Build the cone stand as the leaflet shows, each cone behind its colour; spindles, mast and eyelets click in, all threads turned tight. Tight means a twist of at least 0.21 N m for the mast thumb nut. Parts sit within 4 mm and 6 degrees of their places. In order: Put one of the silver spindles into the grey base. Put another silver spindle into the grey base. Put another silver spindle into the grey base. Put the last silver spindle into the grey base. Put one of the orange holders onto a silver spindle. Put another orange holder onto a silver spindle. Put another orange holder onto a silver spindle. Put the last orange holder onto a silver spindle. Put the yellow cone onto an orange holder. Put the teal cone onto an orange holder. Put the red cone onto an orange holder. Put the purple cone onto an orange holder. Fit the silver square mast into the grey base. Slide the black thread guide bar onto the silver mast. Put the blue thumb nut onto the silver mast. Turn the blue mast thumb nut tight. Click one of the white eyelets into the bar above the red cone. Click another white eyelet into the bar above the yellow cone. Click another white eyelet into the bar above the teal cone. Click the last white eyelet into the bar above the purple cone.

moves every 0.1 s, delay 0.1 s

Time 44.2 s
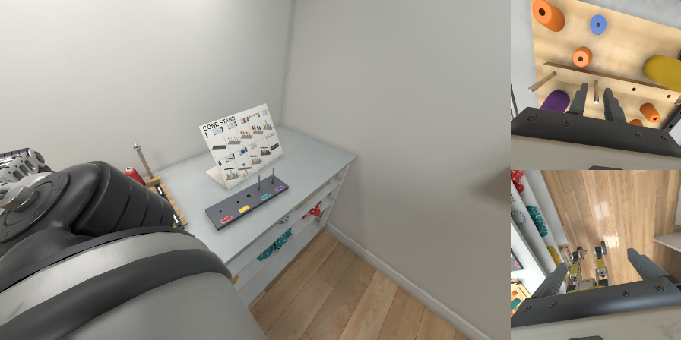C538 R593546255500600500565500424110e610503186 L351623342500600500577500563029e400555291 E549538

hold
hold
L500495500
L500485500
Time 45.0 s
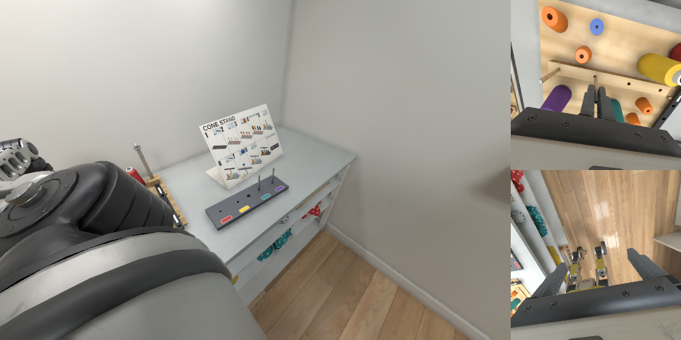C538 R593546255500600500565500424110e610503186 L352612343499600501577500563007e398550286 E549538

L543486518
L549490520
L552494520500501499500
L553496517
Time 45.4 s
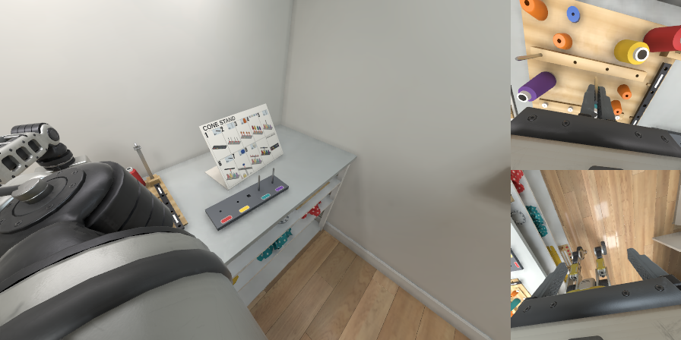C538 R593546255500600500565500424110e610503186 L371607350499600500577500563007e398549283 E549538

L554497514
L555498512
L555499511e502504507
L555499510e503505511
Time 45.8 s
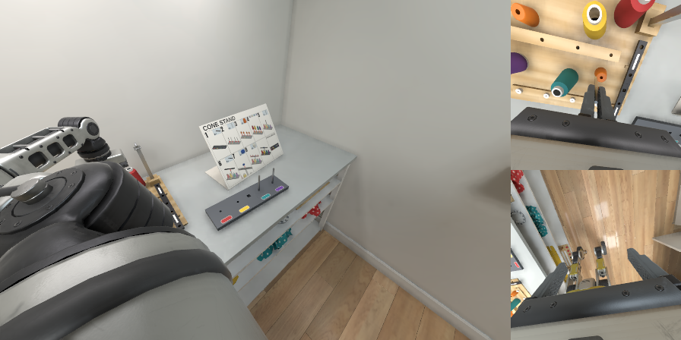C538 R593546255500600500565500424110e610503186 L394606356499600500578500563007e398550285 E549538

L555499509e504505515
L555499508
L555499507500501499500
L555500507
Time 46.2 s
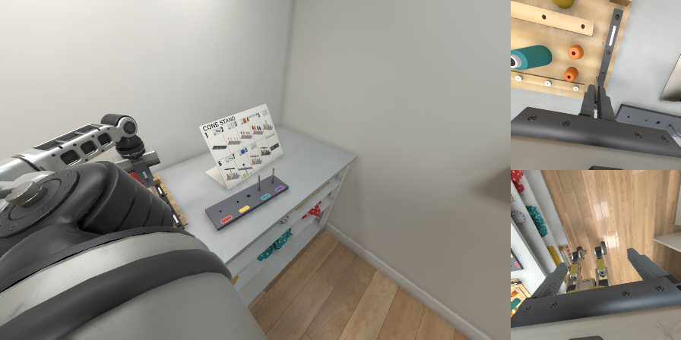C538 R593546255500600500565500424110e610503186 L415605360499600500578500563007e399551289 E549538

L556500507e509500527
L556500507e511499530
L555500507e513496532
L555500506e515492534
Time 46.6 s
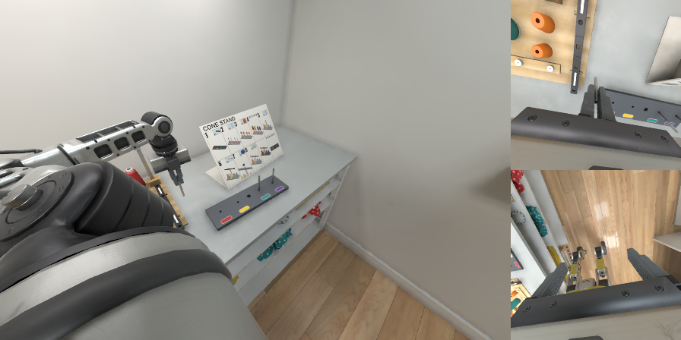C538 R593546255500600500565500424110e610503186 L439606363500600500578500562007e403551301 E549538

L555501506500501499500e519489537
L555503506e523488538
L554506507
L551509507500500500500
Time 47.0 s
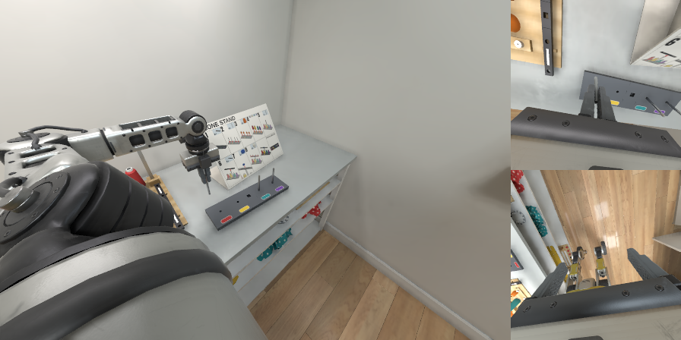C538 R593546255500600500565500424110e610503186 L463606366500600500579500561007e411546316 E549538

L543515505
L535520504
L524523503
L514522502500501499500
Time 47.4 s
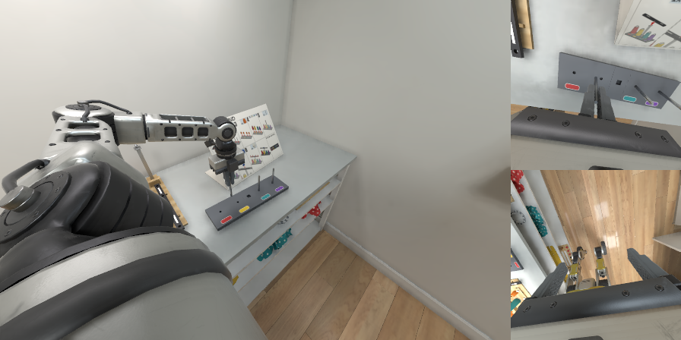C538 R593546255500600500565500424110e610503186 L483614368499600500579501561007e426537333 E549538

L506516501
L502507500
hold
hold
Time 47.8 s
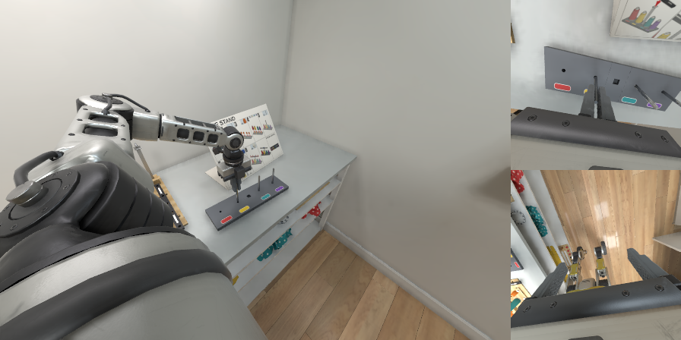C538 R593546255500600500565500424110e610503186 L486620369500600500579500561007e429537335 E549538

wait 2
L499501500
L499502500
L500504500
L500505500
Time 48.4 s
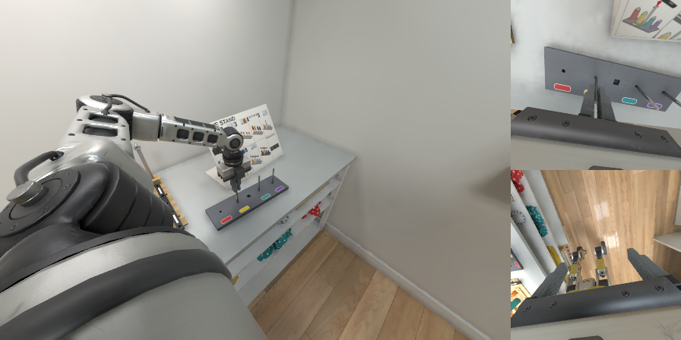C538 R593546255500600500565500424110e610503186 L486620369500600500579500561007e429537335 E549538

L500505500
L499506500
L500506500
L500505500
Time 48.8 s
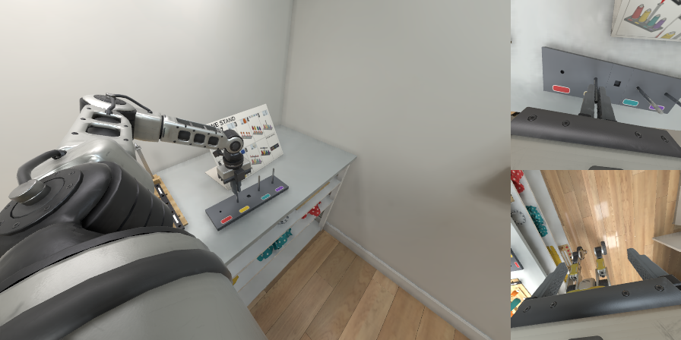C538 R593546255500600500565500424110e610503186 L486623369500600500579500561007e430537335 E549538

L500504500
hold
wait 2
L500504500
L500506501
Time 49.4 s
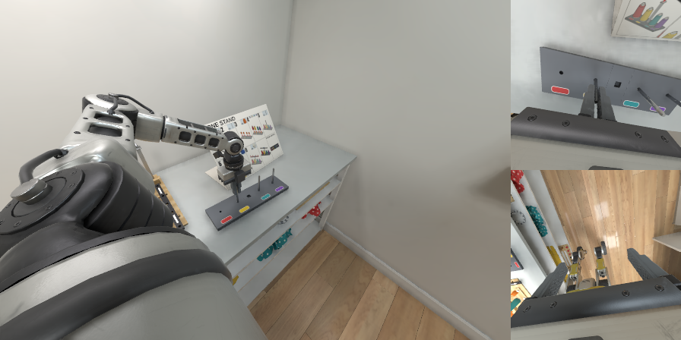C538 R593546255500600500565500424110e610503186 L486624369500600500579500561007e430537336 E549538

L499508501
L499510502500499500500
hold
hold
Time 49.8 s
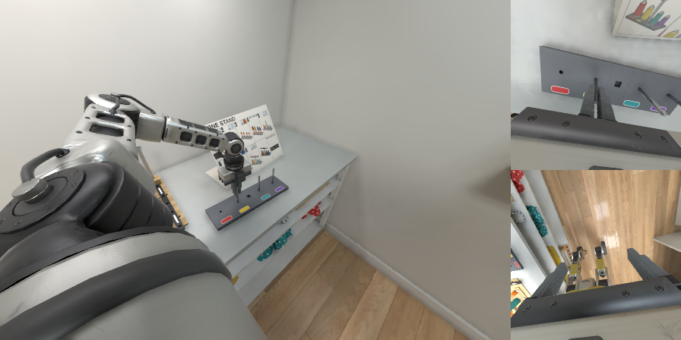C538 R593546255500600500565500424110e610503187 L486624369500600500579500561007e431537337 E549538

L498506502
L498502502
L499499502
L499498502
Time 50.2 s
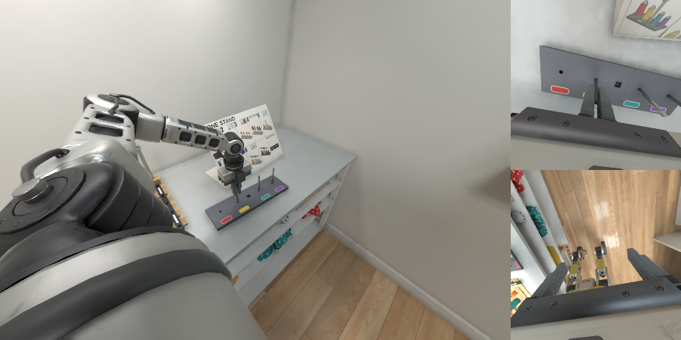C538 R593546255500600500565500424110e610503186 L486624368500600500579500561007e430537336 E549538

hold
L499497502
hold
hold
L500500500
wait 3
L500500500
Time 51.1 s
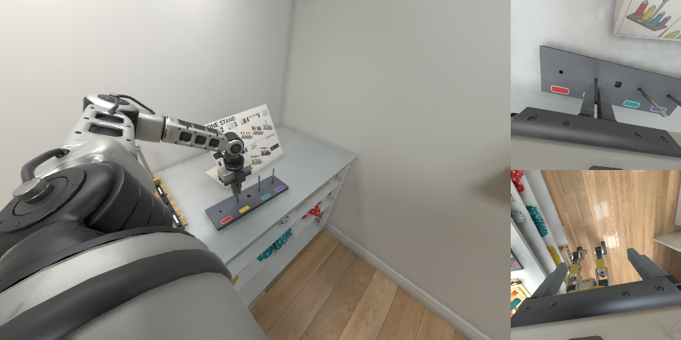C538 R593546255500600500565500424110e610503186 L486624368500600500579500561007e430537336 E549538

hold
hold
hold
L500500500500500500523
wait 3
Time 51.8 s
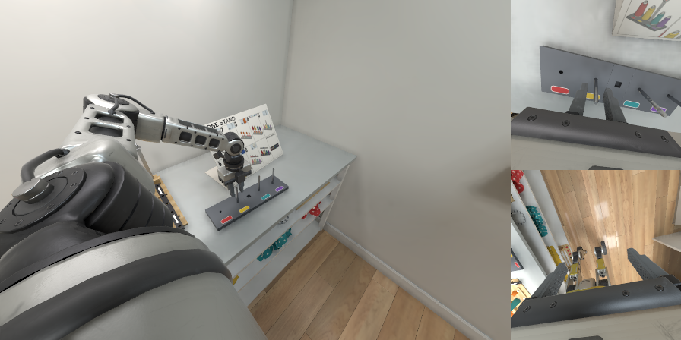C538 R593546255500600500565500424110e610503186 L486624368500600500579500561030e430537336 E549538

L500497500
L499487501
L497477502
L491471501
L485468500
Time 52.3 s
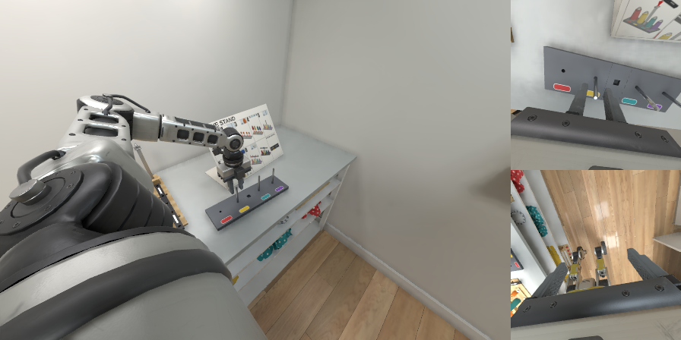C538 R593546255500600500565500424110e610503186 L485619369500600500579500561030e428537334 E549538

L477471499
L469477499
L460483499
L453487498
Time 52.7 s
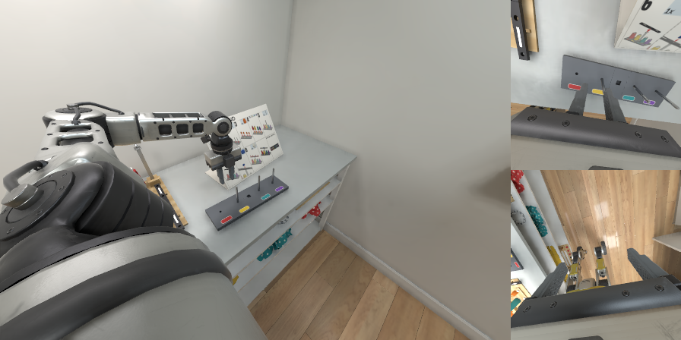C538 R593546255500600500565500424110e610503186 L474606369500600500579500561030e415542323 E549538

L448492498500499501500
L445497498
L444500498
L444502498500499500500
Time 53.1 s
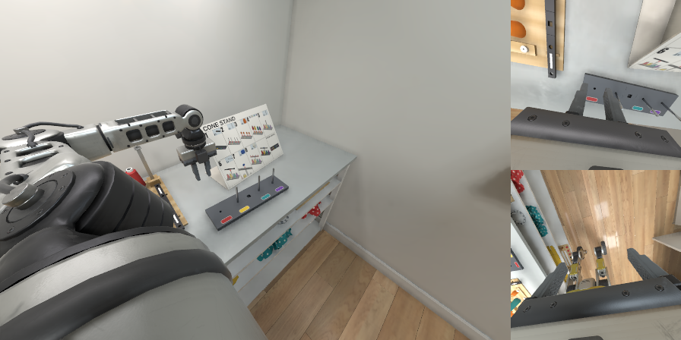C538 R593546255500600500565500424110e610503186 L451603367500600500579500562030e406546309 E549538

L444502497
L444502497e490506475
L444502498e492506477
L444503499e494503482
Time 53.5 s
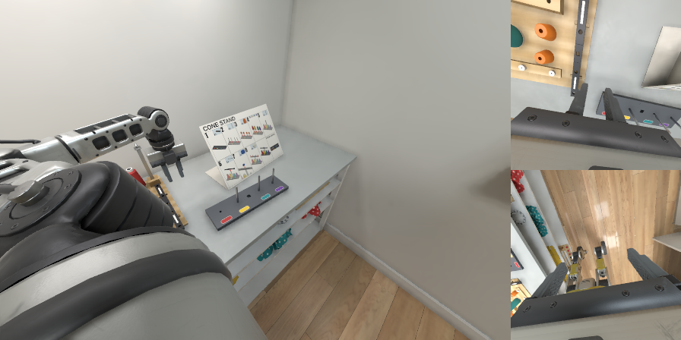C538 R593546255500600500565500424110e610503186 L430603366500600500578500563030e402548300 E549538

L443502498e495499486
L444502498500499501500e497500491
L444502498
L445502498
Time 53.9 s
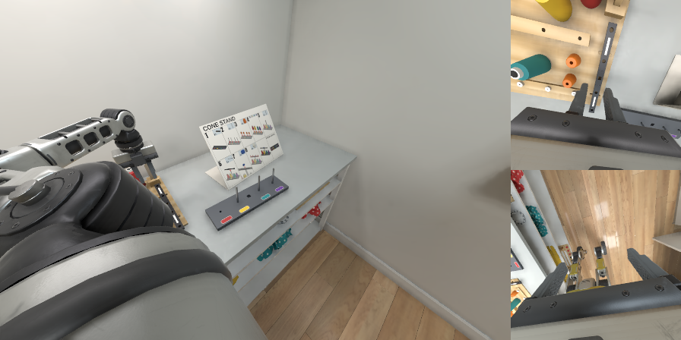C538 R593546255500600500565500424110e610503186 L406604365500600500578500563030e400549293 E549538

L445502498
L449502498
L461502499
L475501500
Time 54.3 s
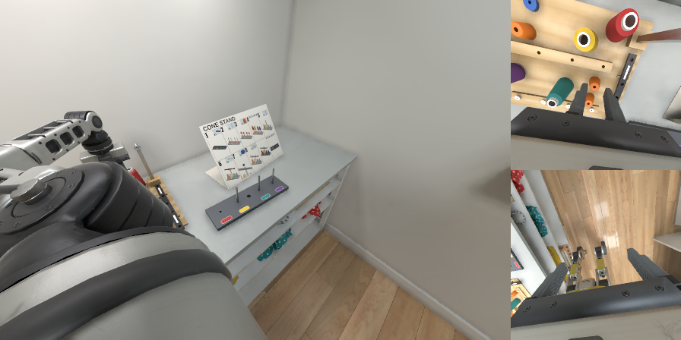C538 R593546255500600500565500424110e610503186 L382605364500600500577500563030e400547294 E549538

L489500501
L497500501
L500500500500499500500
hold
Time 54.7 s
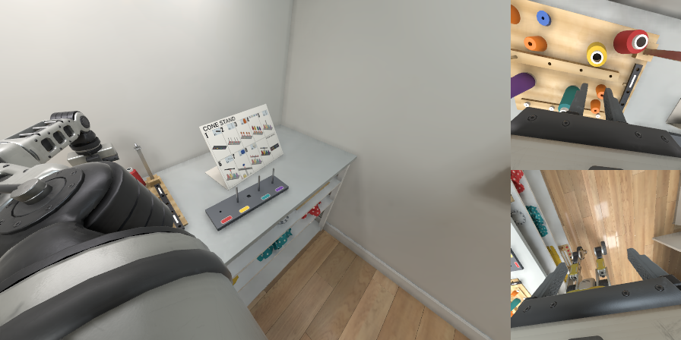C538 R593546255500600500565500424110e610503186 L375605364500600500578500563030e400547296 E549538

B499500500
B492500500
B479500500
B465500500
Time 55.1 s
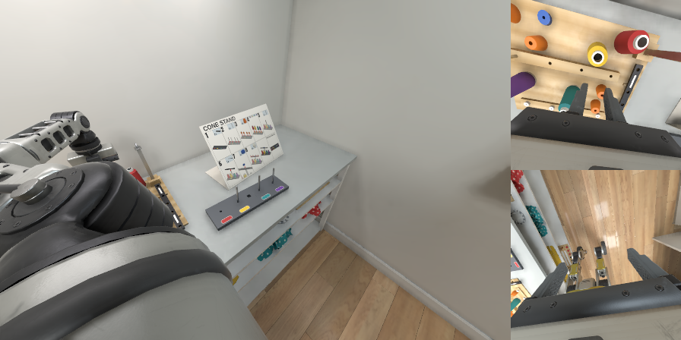C538 R593547255500600500566500424110e608503184 L375605364500600500577500564030e399547295 E549538

B454500500
B445500500
B440500500
B438500500
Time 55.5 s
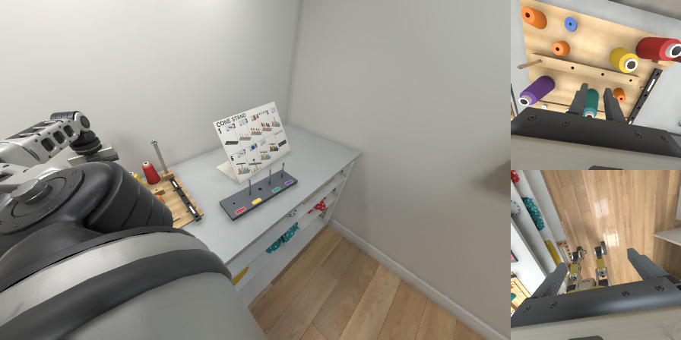C538 R593546255500600500566500424110e607503184 L375605364500600500577500564030e398547294 E549538

B439500500
B444500500
B453500500
B464500500
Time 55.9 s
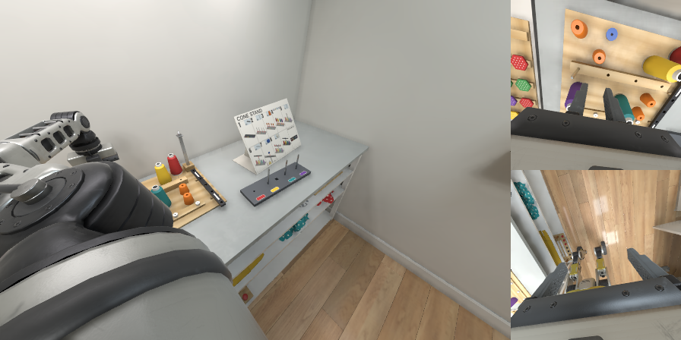C538 R593546255500600500565500424110e608503185 L376605364500600500577500564030e399547295 E549538

B476500500
B489500500
hold
hold
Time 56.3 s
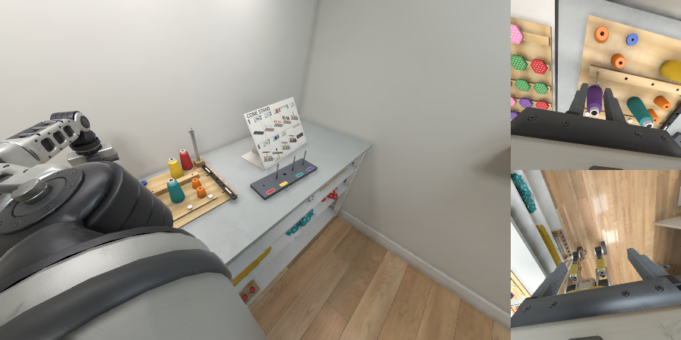C538 R593546255500600500565500424110e610503186 L376605364500600500577499564030e401547297 E549538

hold
hold
hold
hold
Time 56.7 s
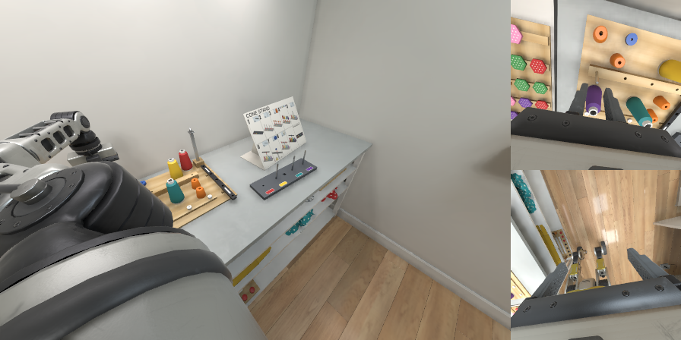C538 R593546255500600500565500424110e610503186 L376605364500600500577500564030e400547296 E549538

L501509500
L502519500
L502531500
L501536500
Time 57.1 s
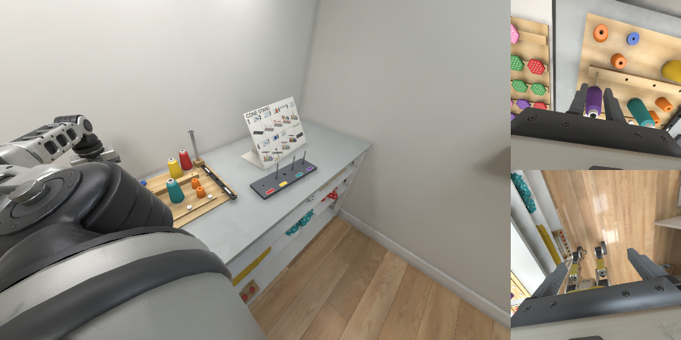C538 R593546255500600500565500424110e610503186 L376611364500600500577500564030e401550297 E549538

L501531501
L500521501
L500510500
L500503500
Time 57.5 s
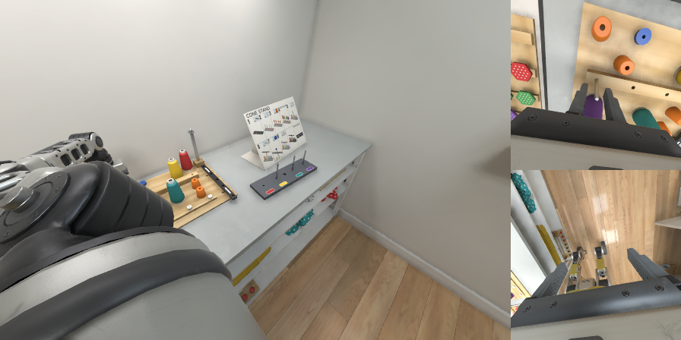C538 R593546255500600500565500424110e610503186 L376623364500600500577500564030e403554298 E549538

hold
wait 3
L501500501500501500500
hold
L501500501
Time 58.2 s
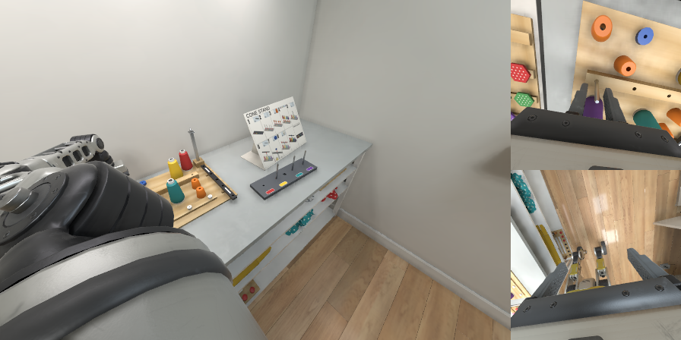C538 R593546255500600500565500424110e610503186 L376623364500600500577500563030e403554299 E549538

hold
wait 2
L500500500500500500470
hold
hold
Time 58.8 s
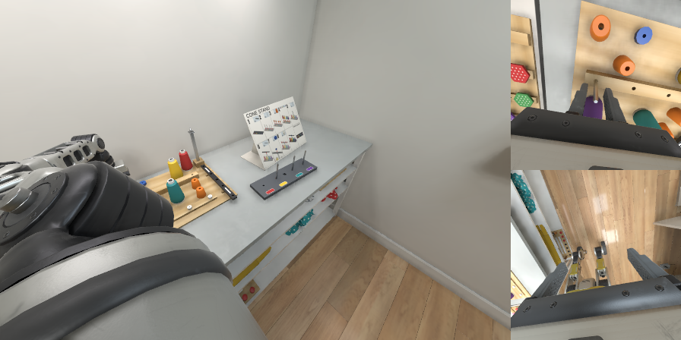C538 R593546255500600500565500424110e610503186 L377623364500600500578500563018e403554299 E549538

hold
L500495500
L500485500
L500475500
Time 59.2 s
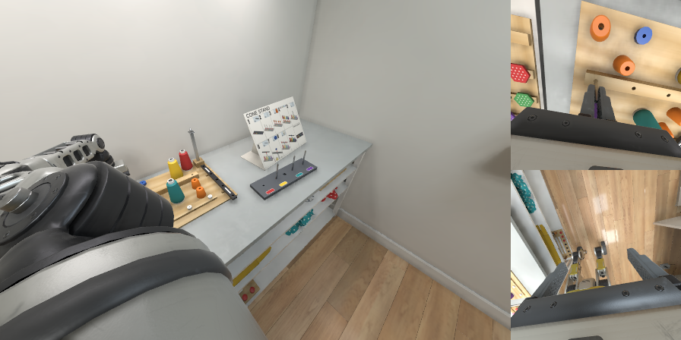C538 R593546255500600500565500424110e610503186 L377622364500600500577500563007e403553298 E549538

L501467500
L503461501
L505458501
L509459502
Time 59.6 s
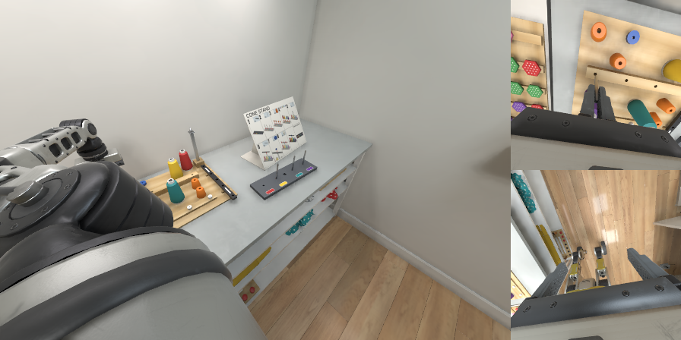C538 R593546255500600500565500424110e610503186 L377606365500600500577500563007e400546296 E549538

L514464502
L519469504
L523474505
L529479506500501500500
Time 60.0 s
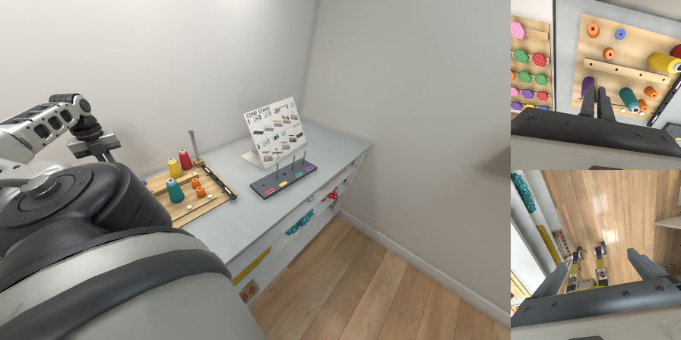C538 R593546255500600500565500424110e610503186 L384591366500600500577500563007e400541296 E549538

L535484507e502501506
L539490508
L543496509
L547502510
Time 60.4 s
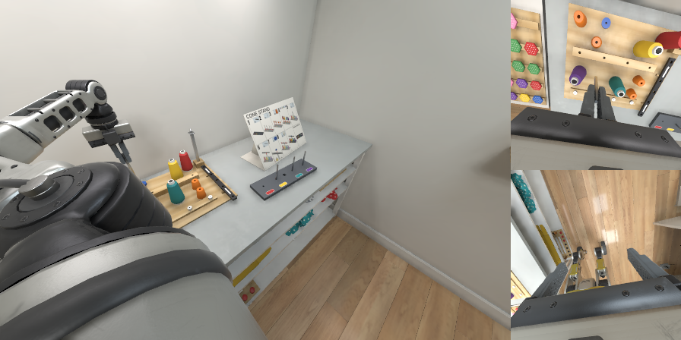C538 R593547255500600500565500424110e610503186 L399586369500600500578500563007e401543298 E549538

L550506511
L552509511
L553510510
L553510511500501500500e511500522
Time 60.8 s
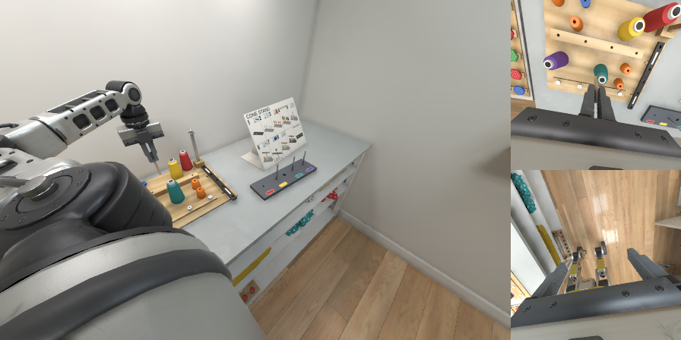C538 R593547255500600500565500424110e610503186 L418589373500600500578500563007e403542303 E549538

L553510511e514499526
L553509511e516498526
L553509510
L553509511
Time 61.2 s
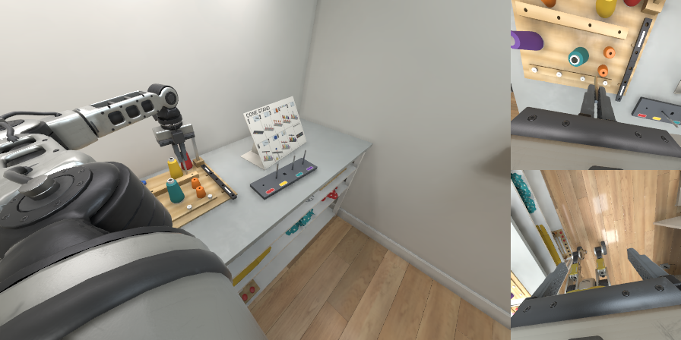C538 R593546255500600500566500424110e610503186 L444592379499600500578501562007e411540317 E549538

L552511511
L552510511
L552510511500501499500
L553509511
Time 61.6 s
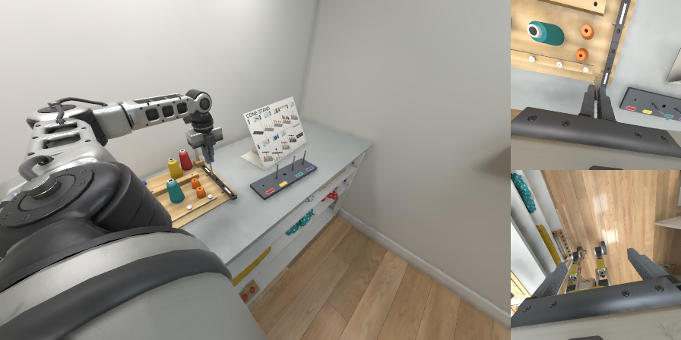C538 R593547255500600500565500424110e610503186 L467597383499600500579501562007e422537330 E549538

L553510511
L552511510
L551513510
L550516510e544499520
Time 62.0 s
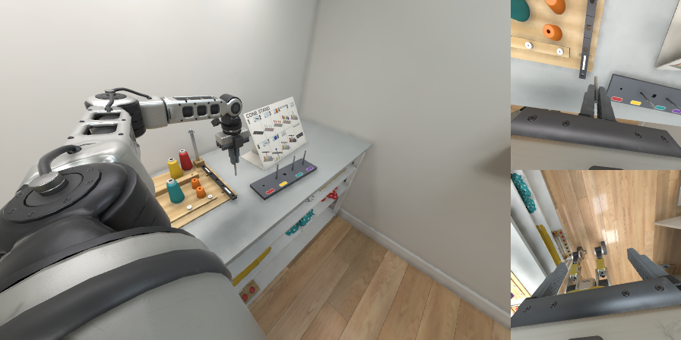C538 R593547255500600500565500424110e610503186 L486601388500600500579500561007e435536338 E549538

L547519510501501500500e545501517
L541522509e541505511
L533526507e537510508
L523526505e529510505
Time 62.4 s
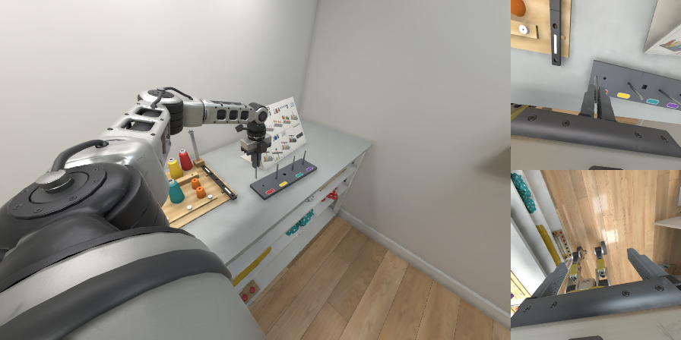C538 R593547255500600500565500424110e610503186 L506609392500600500579500561007e454537346 E549538

L512524503
L504516501
L501507500
hold
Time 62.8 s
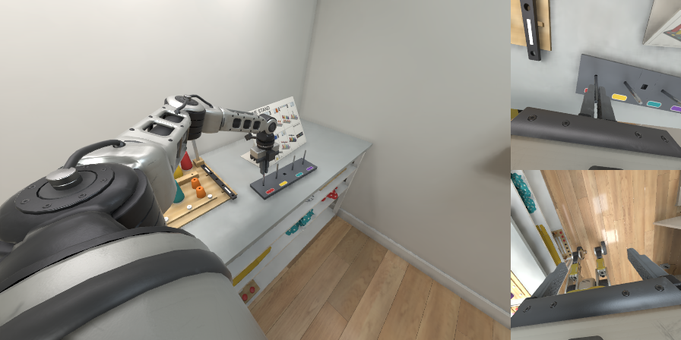C538 R593546255500600500565500424110e610503186 L513619393500600500579500561007e463541347 E549538

hold
hold
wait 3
L500501500
L500502500499500500500
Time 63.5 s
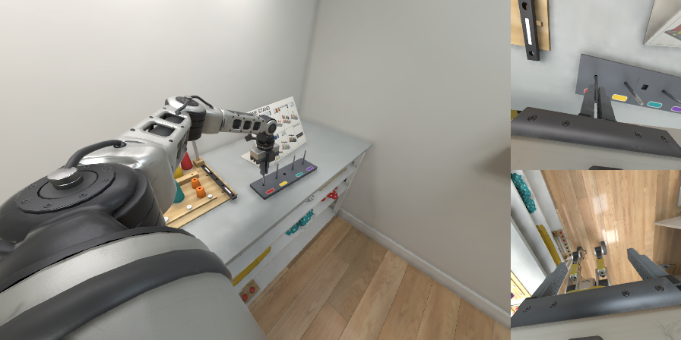C538 R593546255500600500565500424110e610503186 L513619393500600500580500561007e463541347 E549538

L500504500
L500505500
L500506500
L500506500
